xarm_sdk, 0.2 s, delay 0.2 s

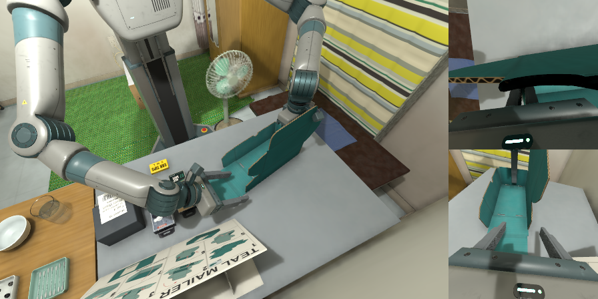R 672 -62 52, 7 79 -61, 100 -9 0, 94. L 630 234 35, 1 2 -100, 1 -100 -2, 9. Base. Camera 916 -241 661, -51 31 -80, 58 81 -6
right.set_servo_cartesian([672.2, -62.2, 52.4, 180.0, -52.4, 84.7])
right.set_gripper_position(627)
left.set_servo_cartesian([630.0, 233.8, 34.7, -178.9, -0.4, 0.7])
left.set_gripper_position(57)
base.move(0.0, 0.0, 0.0)

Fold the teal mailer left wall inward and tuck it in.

right.set_servo_cartesian([609.4, -66.3, 52.0, 179.8, -54.0, 76.0])
right.set_gripper_position(850)
left.set_servo_cartesian([628.6, 234.4, 30.9, -176.9, -0.2, 0.7])
left.set_gripper_position(36)
